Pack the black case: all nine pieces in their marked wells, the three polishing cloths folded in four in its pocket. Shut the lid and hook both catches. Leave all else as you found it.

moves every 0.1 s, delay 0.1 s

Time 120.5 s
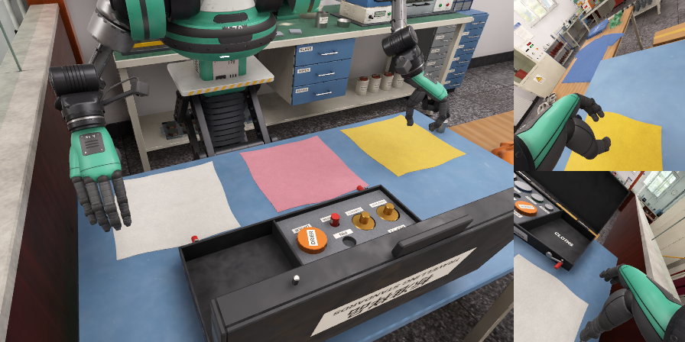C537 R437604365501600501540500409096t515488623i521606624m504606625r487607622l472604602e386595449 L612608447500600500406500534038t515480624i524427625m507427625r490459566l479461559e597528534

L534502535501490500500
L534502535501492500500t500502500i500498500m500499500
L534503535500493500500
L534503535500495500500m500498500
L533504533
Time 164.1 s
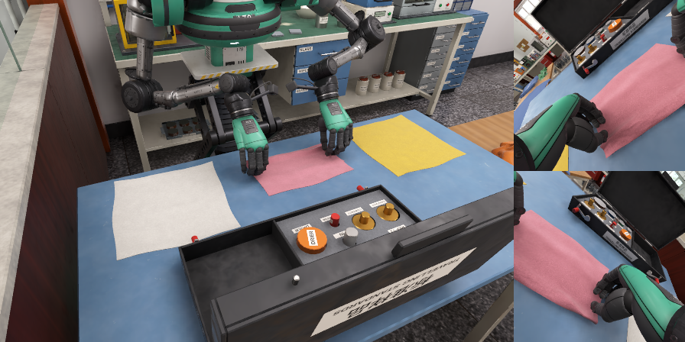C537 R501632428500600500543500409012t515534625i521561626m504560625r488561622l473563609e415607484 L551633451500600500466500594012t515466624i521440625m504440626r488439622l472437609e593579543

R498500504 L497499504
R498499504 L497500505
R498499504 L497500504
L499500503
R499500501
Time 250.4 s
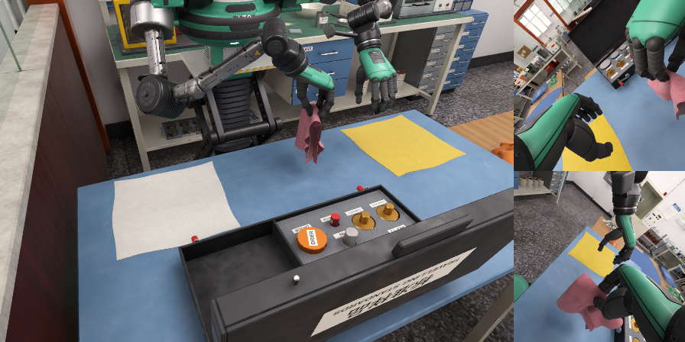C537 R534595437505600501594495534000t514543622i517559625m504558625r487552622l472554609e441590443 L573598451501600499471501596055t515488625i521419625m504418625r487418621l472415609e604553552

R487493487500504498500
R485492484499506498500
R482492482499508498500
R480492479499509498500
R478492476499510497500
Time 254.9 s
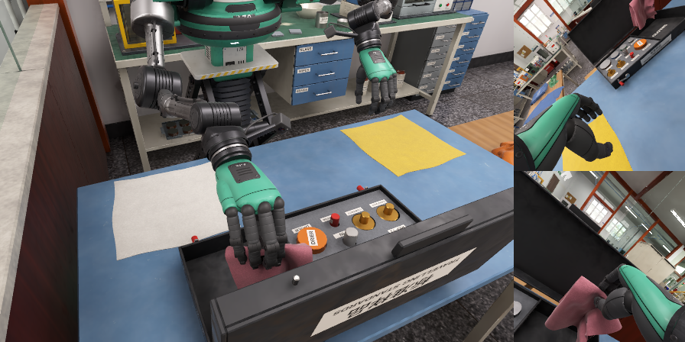C537 R506592325518588456535452419000t513543622i517558625m504558625r487552622l472554609e442580435 L573598451501600499471501596055t515488625i521419625m504418625r487418621l472415609e604553552

hold
hold
hold
hold
hold
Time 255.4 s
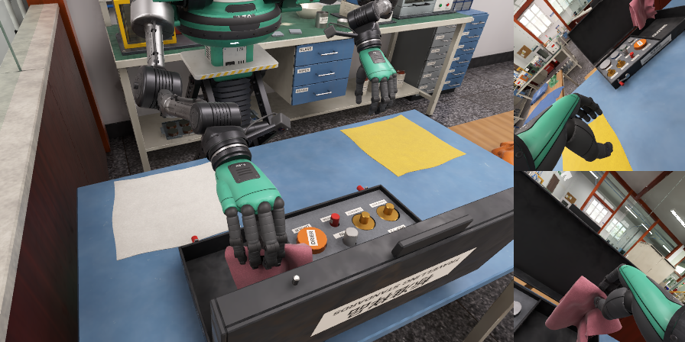C537 R506592325518588456535452419000t513543622i517558625m504558625r487552622l472554609e442580435 L573598451501600499471501596055t515488625i521419625m504418625r487418621l472415609e604553552

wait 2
R500500499
R500501498
R501504497
R502507496
R502509494501499500500
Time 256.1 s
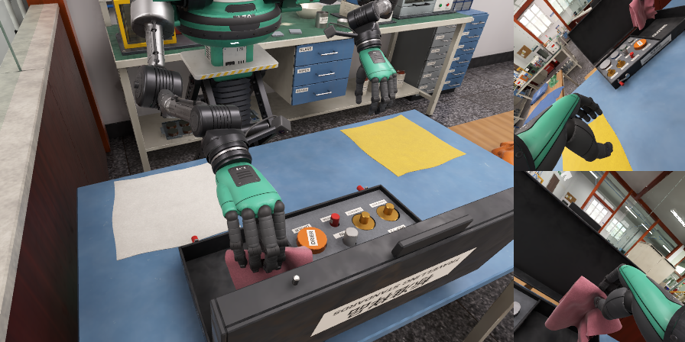C537 R506594324518588456535452419000t513543622i517558625m504558625r487552622l472554609e443580434 L573598451501600499471501596055t515488625i521419625m504418625r487418621l472415609e604553552

R502511493501498500500
R501515494502497501500
R500517497502497501500
R499517501503497501500
R497516504503497502500
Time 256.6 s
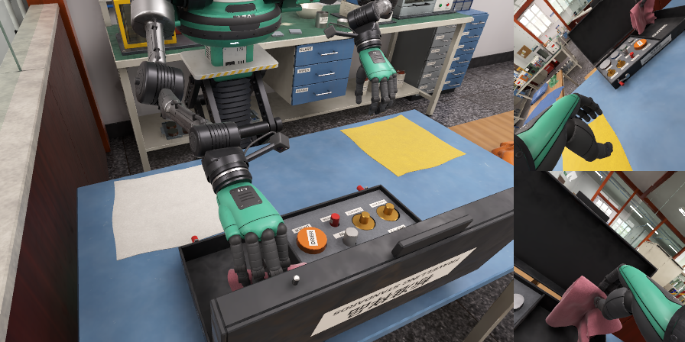C537 R507601322519589459539455420000t513543622i517558625m504558625r487552622l472554609e444577433 L573598451501600499471501596055t515488625i521419625m504418625r487418621l472415609e604553552

R496514507503496502500
R495514510504496502500
R494512512504496502500
R494510513504495502500
R494509514504495502500
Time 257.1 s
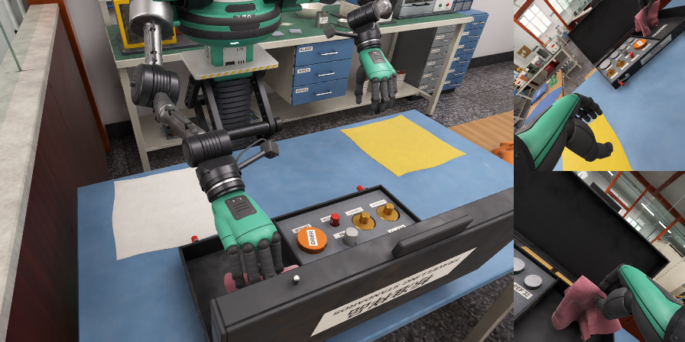C537 R505608326519592466546461420000t513543622i517558625m504558625r487552622l472554609e441579434 L573598451501600499471501596055t515488625i521419625m504418625r487418621l472415609e603553552

R493509514504496502500
R493510514504496502500
R494510513503496502500
R494511512503496502500
R494511513504496502500
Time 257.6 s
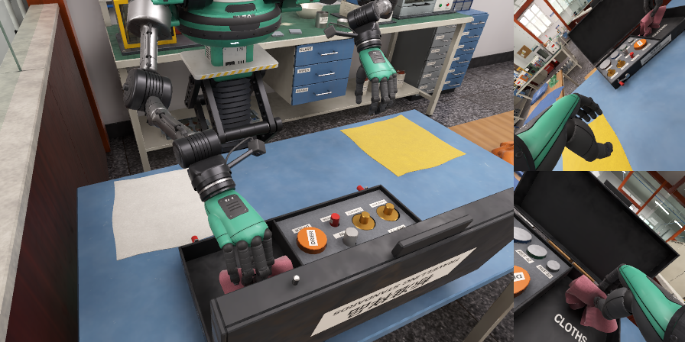C537 R502614334517595473553468422000t513543622i517558625m504558625r487552622l472554609e435583436 L573598451501600499471501596055t515488625i521419625m504418625r487418621l472415609e604553552

R494511513504496502500
R494510513503496501500
R494511513502496501500
R494511512502497501500
R495511512
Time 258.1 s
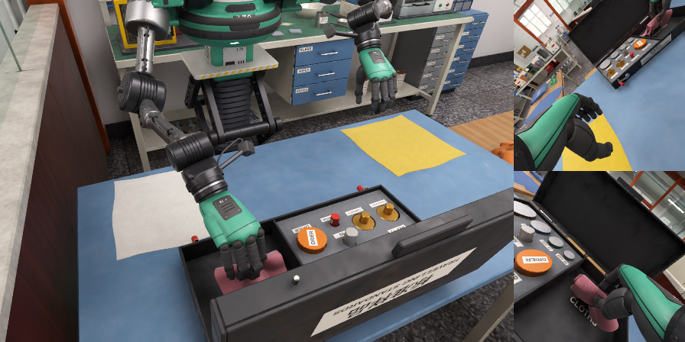C537 R498620341517596479559473424000t513543622i517558625m504558625r487552622l472554609e431586439 L573598451501600499471501596055t515488625i521419625m504418625r487418621l472415609e604553552

R495510511501499501500
R496508509
R497505507501500500500
R498504505
R498503503
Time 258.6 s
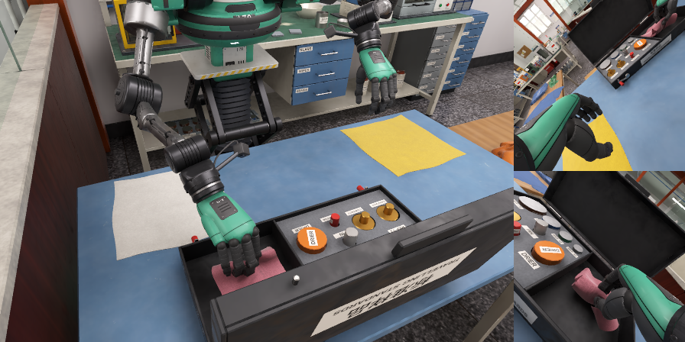C537 R496624345516597481560475424000t513543622i517558625m504558625r487552622l472554609e427589442 L573598451501600499471501596055t515488625i521419625m504418625r487418621l472415609e603553552

hold
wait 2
R500500501
R499501503
R498502504500500501500
R498502504501500502500
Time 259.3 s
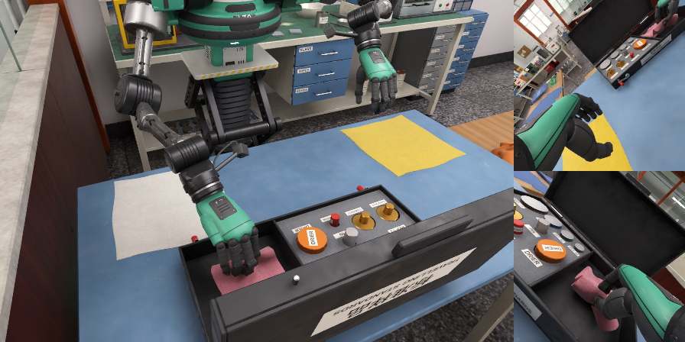C537 R496625346516597481560475424000t513543622i517558625m504558625r487552622l472554609e426590443 L573598451501600499471501596055t515488625i521419625m504418625r487418621l472415609e604553552

R498503504502500502500
R498503504
R498503505501500501500
R498502505502500502500
R499502505
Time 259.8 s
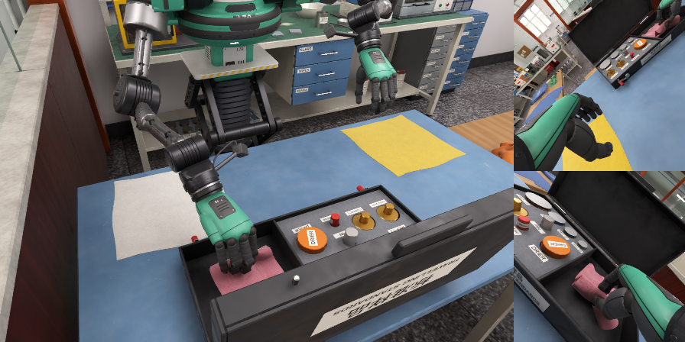C537 R495626349513598483561479424000t513543622i517558625m504558625r487552622l472554609e425591444 L573598451501600499471501596055t515488625i521419625m504418625r487418621l472415609e604553552

R499502504
R499502503
hold
hold
Rt506525487i503482493
Rt504516493i503487495m501494497r500502500l500502500
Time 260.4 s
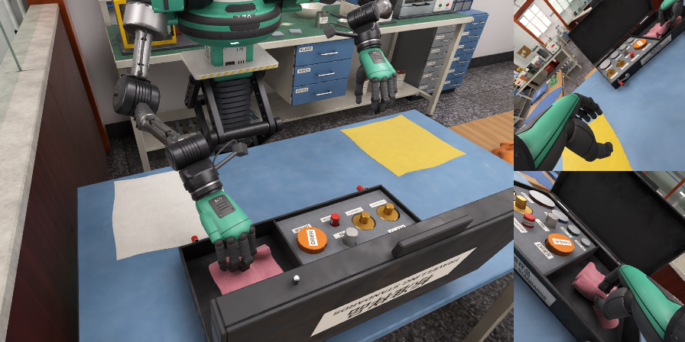C537 R494627350512598484561480423000t513543622i517558625m504558625r487552622l472554609e424591445 L573598451501600499471501596055t515488625i521419625m504418625r487418621l472415609e604553552

Rt502500500i502497499m500500499r500507500l500506500
Rt500490502i500502500m500503500r500507499
R500499500t500489502i500503500r500507500l500506500
Rt500489502r500504500l500504500
Ri500504500m500503500r500504500l500505500
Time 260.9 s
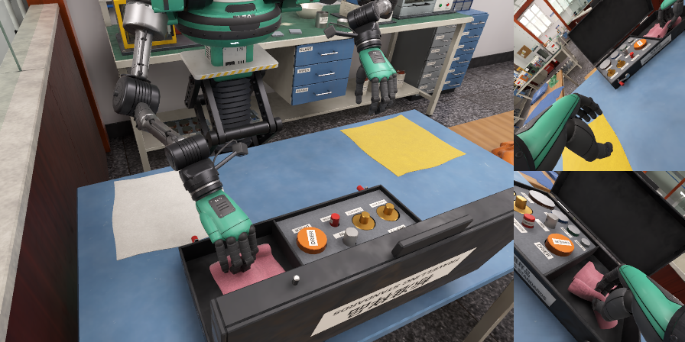C537 R494627350512598484561480423009t515536624i521559625m504560625r487559621l472560609e424591444 L573598451501600499471501596055t515488625i521419625m504418625r487418621l472415609e604553552

R500499499t500498500i500502500m500502500
Rt500498500i500503500m500503500r500504500l500504500
hold
R501500500
hold
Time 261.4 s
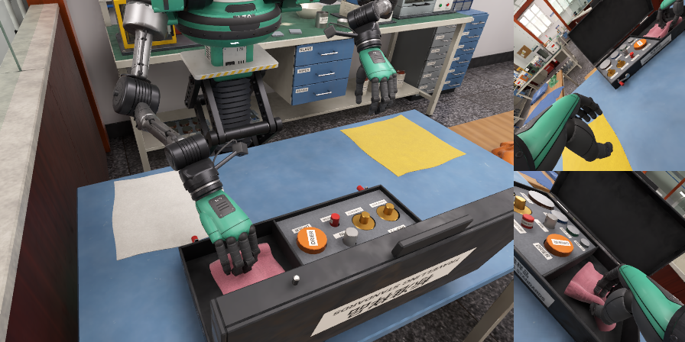C537 R494627350512598484561480423019t515530625i521564625m504564625r487565622l472566609e425591444 L573598451501600499471501596055t515488625i521419625m504418625r487418621l472415609e604553552

Rt500498500i500503500m500502500r500502500l500502500
hold
R500499500i500502500m500502500
hold
Rt500497500i500502500m500503500r500502500l500503500
Rm500502500
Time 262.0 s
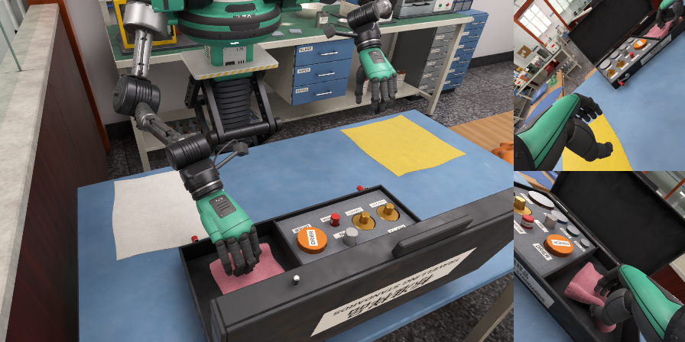C537 R495627350512598484561480423024t515528625i521567625m504566625r487567622l472568609e425591444 L573598451501600499471501596055t515488625i521419625m504418625r487418621l472415609e604553552

R500499499
hold
Rt501498500i500502500m500502500r500502500l501502500
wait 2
Rt500499500
R500499500
R500497500
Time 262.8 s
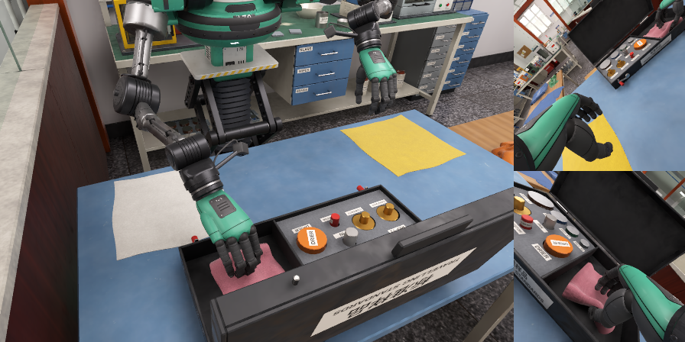C537 R495627350512598484561480423032t515523625i521570625m504570625r487571622l473573609e425591444 L573598451501600499471501596055t515488625i521419625m504418625r487418621l472415609e604553552

R500495500t500499500i500501500m500501500r500501500l500501500
R499493501
R499490502t500498500i500502500m500502500r500502500l500502500
R499486502
R499483502t500498500i500502500m500502500r500502500l500502500
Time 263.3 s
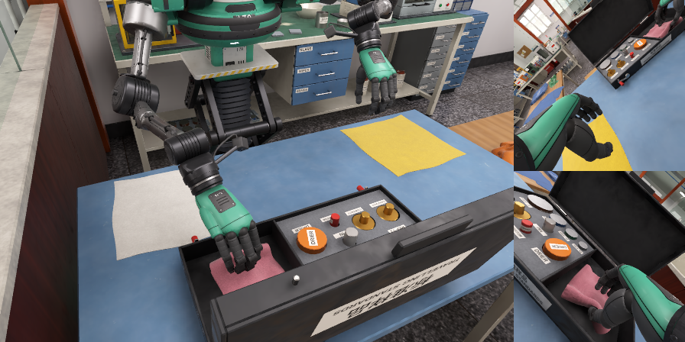C537 R494623350512598484561480423035t515522625i521572625m504572625r487572622l473574609e424591444 L573598451501600499471501596055t515488625i521419625m504418625r487418621l472415609e604553552

R499480502
R498478502t500498500i500502500m500502500r500502500l500502500
R499476502
R499476503t500498500i500502500m500502500r500502500l500502500
R499478503
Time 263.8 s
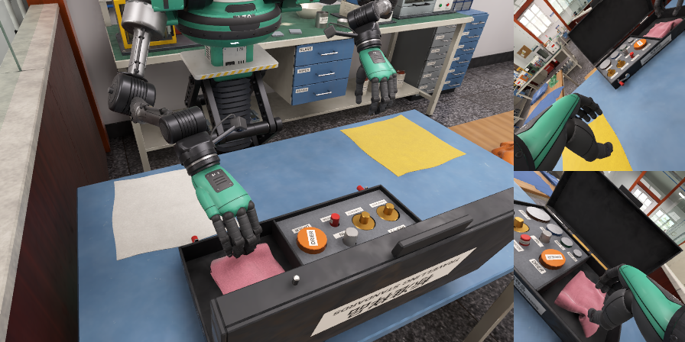C537 R494612351512598484561480423039t515520624i521574625m504574625r487575622l473577609e423589442 L573598451501600499471501596055t515488625i521419625m504418625r487418621l472415609e604553552

R499482502t500498500i500502500m500502500r500502500l500502500
R499487502t500498500
R499491502
R499495501
hold
